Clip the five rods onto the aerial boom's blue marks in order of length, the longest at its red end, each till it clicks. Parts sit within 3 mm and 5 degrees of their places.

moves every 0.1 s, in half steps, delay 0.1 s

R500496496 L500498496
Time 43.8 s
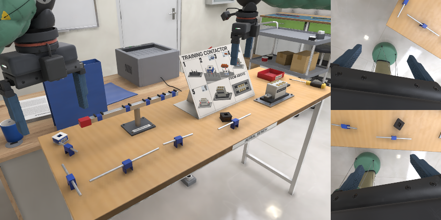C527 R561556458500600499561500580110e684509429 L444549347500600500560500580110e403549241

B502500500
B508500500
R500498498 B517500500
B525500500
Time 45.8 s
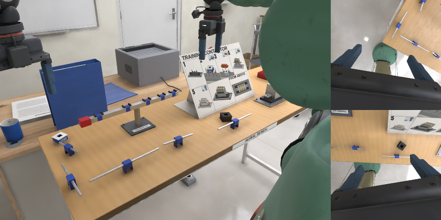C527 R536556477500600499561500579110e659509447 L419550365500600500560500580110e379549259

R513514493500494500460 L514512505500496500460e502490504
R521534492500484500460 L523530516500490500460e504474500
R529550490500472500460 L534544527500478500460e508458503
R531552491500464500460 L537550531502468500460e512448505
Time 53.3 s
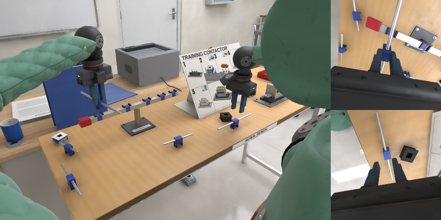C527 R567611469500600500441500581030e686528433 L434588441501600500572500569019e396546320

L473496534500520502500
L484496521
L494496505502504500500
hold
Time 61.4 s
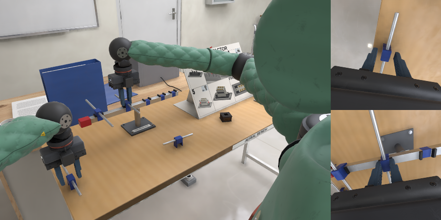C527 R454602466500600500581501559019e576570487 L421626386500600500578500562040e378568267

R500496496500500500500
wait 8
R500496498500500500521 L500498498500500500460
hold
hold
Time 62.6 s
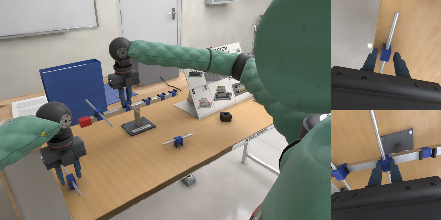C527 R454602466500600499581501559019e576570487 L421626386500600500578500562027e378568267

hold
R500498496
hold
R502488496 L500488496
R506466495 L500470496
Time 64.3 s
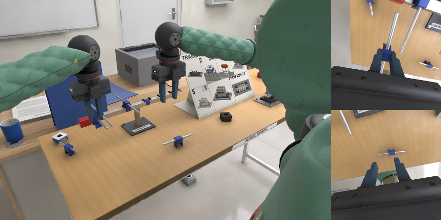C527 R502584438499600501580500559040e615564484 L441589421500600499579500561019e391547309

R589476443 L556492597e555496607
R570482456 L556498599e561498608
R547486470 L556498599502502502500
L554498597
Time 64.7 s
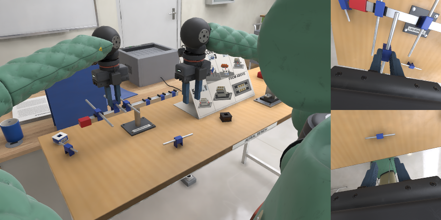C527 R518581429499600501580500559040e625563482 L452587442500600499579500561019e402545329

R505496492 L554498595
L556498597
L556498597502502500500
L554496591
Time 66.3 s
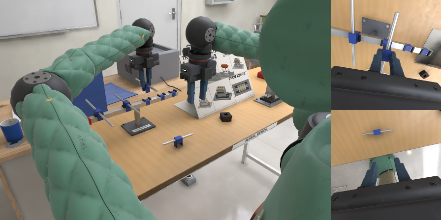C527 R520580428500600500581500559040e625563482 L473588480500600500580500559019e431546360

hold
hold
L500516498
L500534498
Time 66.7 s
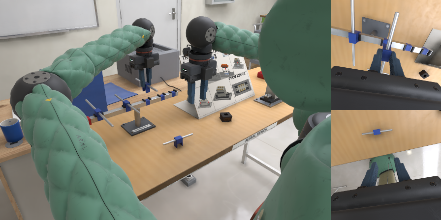C527 R520580428500600500581500559040e626563482 L473588480500600500580500559019e431546360

L500544498
L500540496
L500530496
L500522496
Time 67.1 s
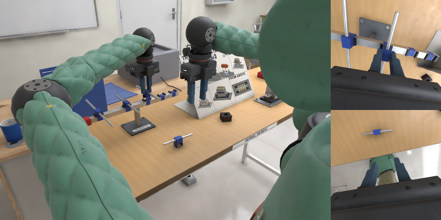C527 R520580428500600500581500559040e626563482 L473597480500600500580500559019e430550361

L500518496
L500518496
L500516498
L500514498
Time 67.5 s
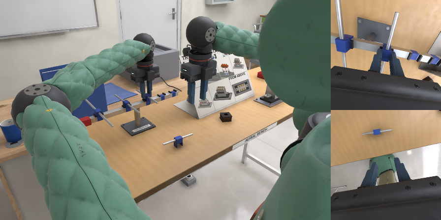C527 R520580428500600500581500559040e626563482 L473601480500600500580500559019e429552360

L500502496
L500494496
hold
hold
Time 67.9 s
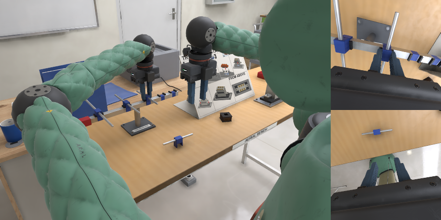C527 R520580428500600500581500559040e626563482 L473602480500600500580500559019e429553361

hold
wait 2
L500494496500500500521
hold
hold
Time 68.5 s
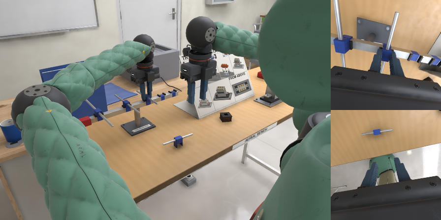C527 R520580428500600500581500559040e626563482 L473601480500600500580500559036e429553360

hold
R496504500500494500500 L500486496
R492516503500484500500 L498466496
R488524505500474500500 L480454480504498502500
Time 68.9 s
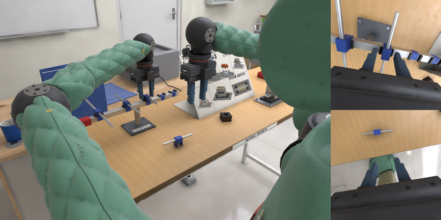C527 R519581429500600500579500562040e626563482 L473600480500600500580500559040e429553360

R488526503500466500500 L450460456508494505500
R486524503500462500500 L421472435509490507500
R486524503500460500500e502508498 L410482428511488509500
R488524505500460500500e504508498 L410490426513488511500
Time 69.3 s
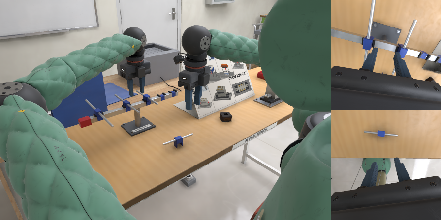C527 R517587430500600500562500579040e624566482 L462593471496600505578500563040e420548352

R490524505502460500500 L410496426515488511500e432494422
R492524505502460500500 L412496426513488511500e437494418
R490524505500460500500 L408496426513486511500e439496414
R488526505500460500500 L410496424513486511500
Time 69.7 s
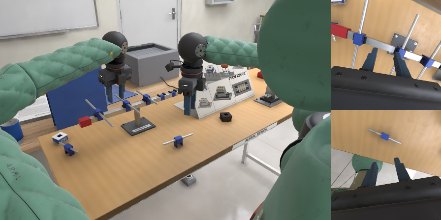C527 R514593432500600500537500593040e625567482 L443593456487598514572499570040e405545333

R488524505500460500500 L410496426513486509500
R488524505502460500500 L410496426515486509500
R490524505502462500500 L408498426515486511500
R488524505500462500500 L412506426513488511500
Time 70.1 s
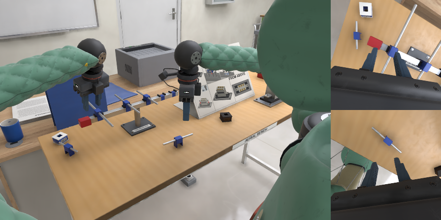C527 R511599433500600500509500600040e624569482 L424593441478595523564496576040e393544312

R490524505500460500500 L412522428513488511500
R488524505500460500500 L425546439513488511500
R488524505500460500500 L440570453513486511500
R488524505500460500500 L466572471509490507500
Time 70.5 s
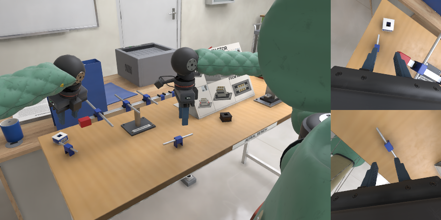C527 R509604435500600499481501598040e623572483 L407599428469590529558494581040e385548293

R489524507502460500500 L483564485506494504500
R489526507502464500500 L495538494
R488526505502468502500
R490520501500478500500 L500500496
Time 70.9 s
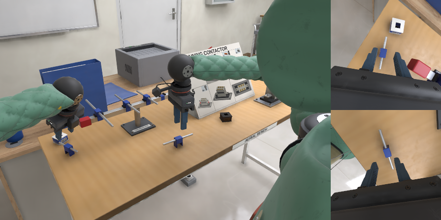C527 R507610437500600500455500590040e622574483 L404611426465588531555492583040e382554289

R496508500500490500500
hold
hold
hold
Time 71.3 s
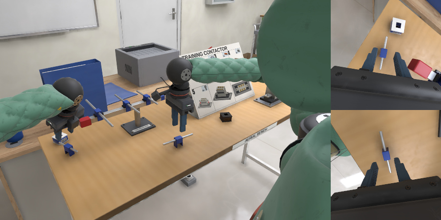C527 R506612437500600500449500586040e621576483 L404611425465588531555492583040e382555288

R498514498
R498534498
R500550498
R500554498
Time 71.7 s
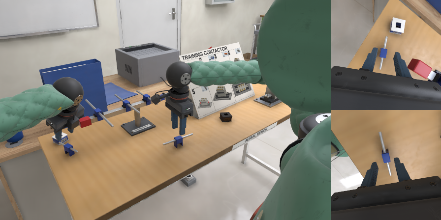C527 R505617437500600500449500586040e621577483 L404611425465588531555492583040e382555289

R500544498
R500530496
R500514496
hold
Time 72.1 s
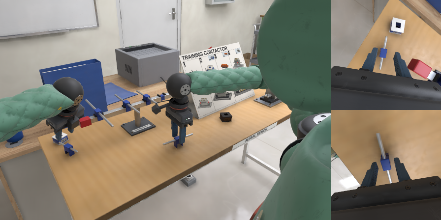C527 R505626437500600500449500586040e622580483 L404611425465588531555492583040e382555289

hold
R500496498
R500496498500500500460
hold
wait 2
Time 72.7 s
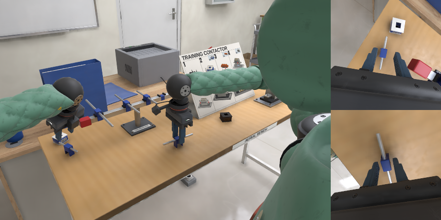C527 R505626437500600500449500586023e622580483 L404611425465588531555492583040e382555289

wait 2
R500494498
R500476498
R500454500500502500500
R497434506500512500500e492482505
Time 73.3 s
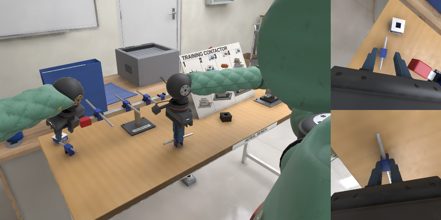C527 R505625437500600500449500586019e622580483 L404611425465588531555492583040e382555289

R493426515500524500500e488476505 Le503500510
R492430525502532500500
R489438531500538500500
R491452533500540500500
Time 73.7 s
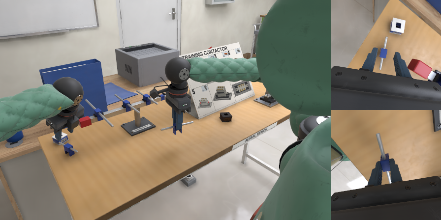C527 R504611441500600500462500593019e621575483 L404611426465588531555492583040e383553289

R487450537500542500500
R487450539502540500500
R487452539500540500500
R488454541500540500500
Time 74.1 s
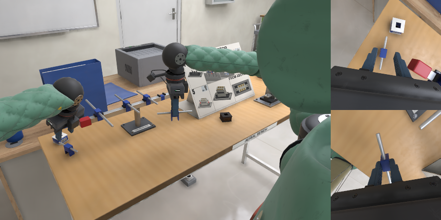C527 R502601449500600500490500600019e620573484 L404611426465588531555492583040e383554289

R486458543500540500500
R484462547502542500500
R484466549502540500500
R484470551502540500500e480492504
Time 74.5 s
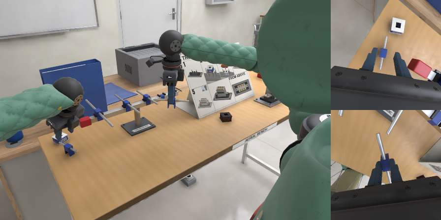C527 R499593458500600500519500598019e618571484 L404611425465588531555492583040e383554289

R483474553500540500500e480492504
R483478555500542500500e482496504
R483484557500542500500e482498504
R483488557502540500500
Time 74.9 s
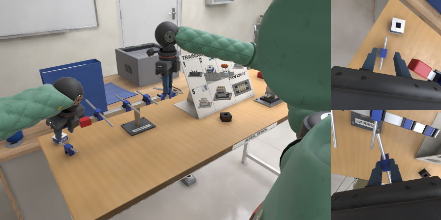C527 R495589469500600499546500589019e615569485 L404611425465588531555492583040e383553289

R481490557502540500500
R481494557502542500500
R481496557500540500500
R484496551502530500500
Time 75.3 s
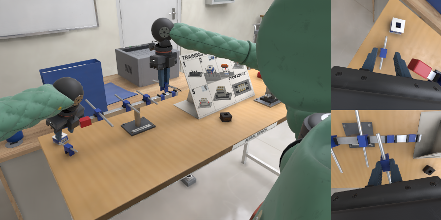C527 R491587483500600500573500569019e611568485 L404611425465588531555492583040e383554288

R486496545502520500500
R492496525
hold
hold
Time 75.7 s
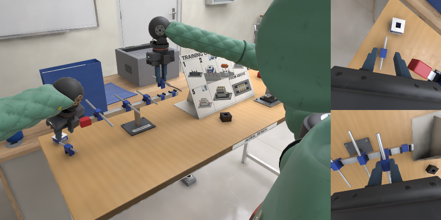C527 R488588491501600500580500559019e609568486 L404611426465588531555492583040e383554288

hold
hold
R500514498 L498516498
R500532498 L498534498
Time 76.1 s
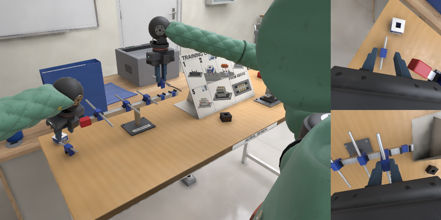C527 R488587491500600500580500560019e609568486 L404611425465588531555492583040e383553288

R500542498 L498552498
R500538496500500502500 L500552500
R502530496 L500544498
R502522496e496506500 L500530496
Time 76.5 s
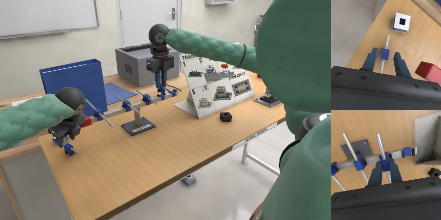C527 R488595491500600500580500560019e611571486 L404621426465588531555492583040e382558289

R500518496e492504501 L500514496
R500516496e492506501
R500518498
R502514498
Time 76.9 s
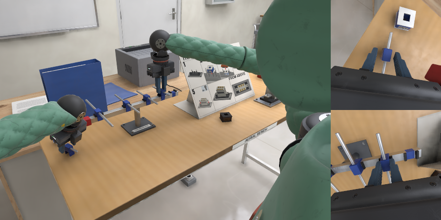C527 R488601491500600500580500560019e612572485 L404625426465588531555492583040e382561289

R500502498
R500494496
R500492496
hold
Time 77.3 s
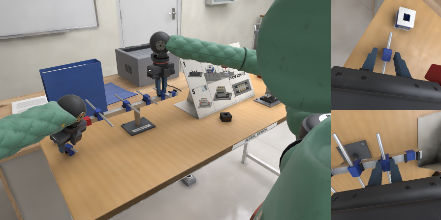C527 R488601491500600500580500560019e612572485 L404625426465588531555492583040e382561289

hold
hold
hold
R500496496
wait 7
R500496498500500500521 L500496498502500500460
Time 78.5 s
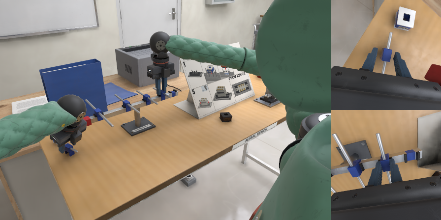C527 R488601491500600500580500560019e612572485 L404625426465588531555492583040e382561289

hold
hold
hold
hold
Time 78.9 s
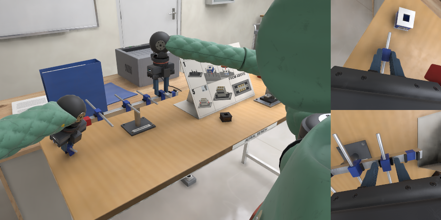C527 R488601491500600500580500560040e612572485 L403625426465588532555492583019e382561289

hold
R500492496 L500492496
R500474496 L500474496
R506452495 L500448498
R529432494 L502416498
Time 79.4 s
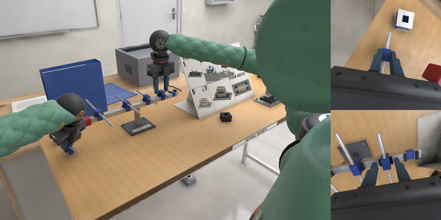C527 R488599491500600500580500560040e612572485 L403622426465588532555492583019e382560289

R555426495 L504396498498502502500
R579430497 L508384501498506502500
R593442498 L517384510498508502500
R600456505 L534396525500508500500
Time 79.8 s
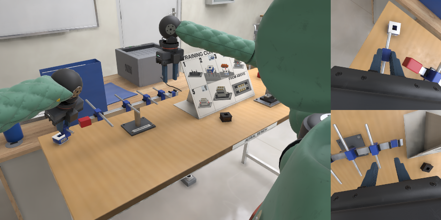C527 R501585491500600500580500560040e619569484 L405601426465588532557493582019e383551289

R601468511 L557418541500508500500
R605482521 L575446557498510502500
R606490529 L587470566498510502500
R603496535 L593488568500508502500e542488598
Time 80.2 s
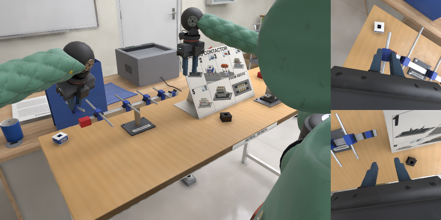C527 R522580495499600500580500560040e637569478 L417587436467588533563495578019e388542298

R601496537 L591494568500508502500
R599496539 L591496566500508502500
R599496541 L593498566500510500500
R595498540 L593498568500510500500
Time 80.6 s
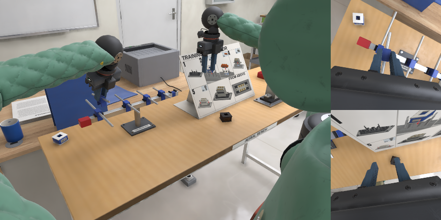C527 R542580503499600500580501560040e654569469 L436586450467588534567496574019e396539316

R589496540 L594498570500510502500
R570496532 L594496570500508502500
R546496520 L593496568500508502500
R523496508 L593496568500510500500
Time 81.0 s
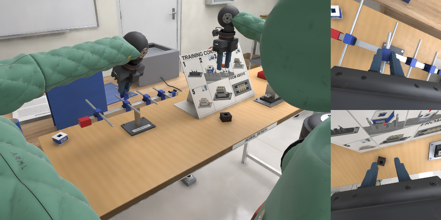C527 R559580511499600500580501560040e666569462 L455586465469588535571497570019e407538333

L595496568500510502500
L591496566500508502500
L593496566500508502500
L595496568500510500500
